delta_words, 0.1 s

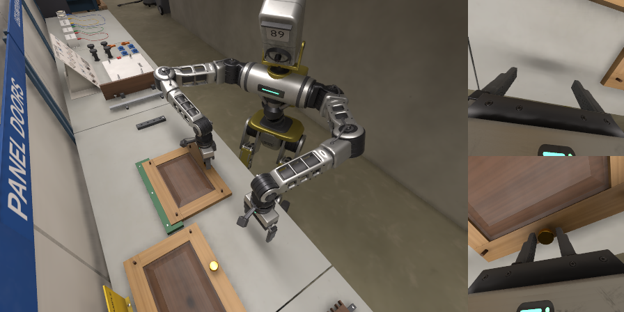R -113 779 679, 0 100 0, -36 0 93, 39. L 88 712 354, 0 100 0, -54 0 84, 110. Base. Camera 825, 1 73 68, 100 -1 0

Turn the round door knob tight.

R right 0 ccw 25 L right 0
